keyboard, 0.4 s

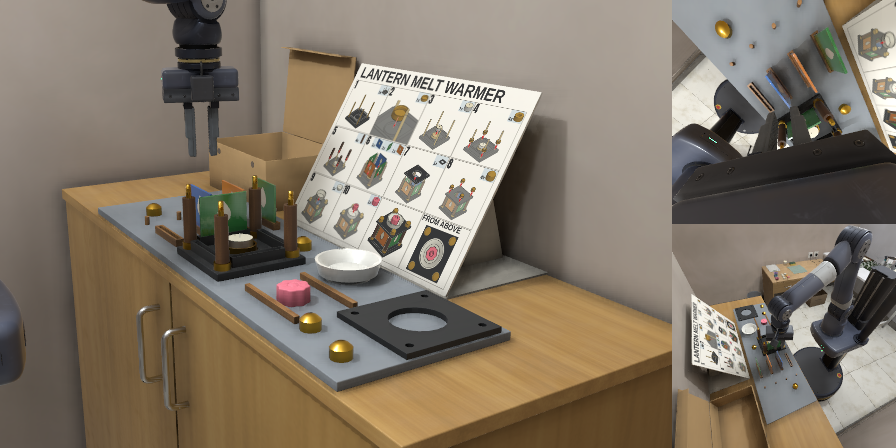R -202 259 1269, 1 100 0, 97 -1 24, 20. Base. Camera 414, 0 29 96, 100 -1 0

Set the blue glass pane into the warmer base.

> a6 f28 w12 q16
